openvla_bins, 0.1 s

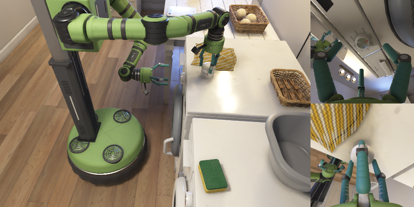R 245 -171 1038, 0 70 72, 88 35 -34, 60. L 69 -140 1187, 100 6 -6, 1 61 79, 102. Camera 1528, 0 -70 -72

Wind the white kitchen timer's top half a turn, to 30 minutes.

128 133 132 128 128 128 111 128 128 128 128 128 128 255
